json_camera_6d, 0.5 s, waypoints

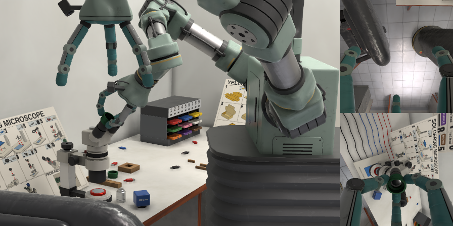R -161 14 1434, -63 64 44, -12 -64 75, 31, tips 0 -24 144, 20 12 145, -20 12 145. L -108 -65 935, -1 98 21, 0 -21 98, 142, tips 0 82 147, 71 -41 147, -71 -41 147. Base. Camera 638, 2 -98 -21
{"right": {"position": [-0.161, 0.014, 1.434], "rotation": [-0.771, -0.417, -0.482, -0.123, -0.644, 0.755], "gripper": 0.031, "thumb": [0.000, -0.024, 0.144], "index": [0.020, 0.012, 0.145], "middle": [-0.020, 0.012, 0.145]}, "left": {"position": [-0.108, -0.065, 0.935], "rotation": [-1.000, -0.007, 0.002, 0.003, -0.206, 0.979], "gripper": 0.142, "thumb": [0.000, 0.082, 0.147], "index": [0.071, -0.041, 0.147], "middle": [-0.071, -0.041, 0.147]}, "base": [0.000, 0.000, 0.000]}

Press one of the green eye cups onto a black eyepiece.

{"right": {"position": [-0.166, 0.021, 1.438], "rotation": [-0.796, -0.387, -0.465, -0.133, -0.637, 0.759], "gripper": 0.016, "thumb": [0.000, -0.007, 0.136], "index": [-0.001, 0.000, 0.132], "middle": [0.001, 0.000, 0.134]}, "left": {"position": [-0.108, -0.065, 0.935], "rotation": [-1.000, -0.007, 0.002, 0.003, -0.206, 0.978], "gripper": 0.142, "thumb": [0.000, 0.082, 0.147], "index": [0.071, -0.041, 0.147], "middle": [-0.071, -0.041, 0.147]}, "base": [0.000, 0.000, 0.000]}
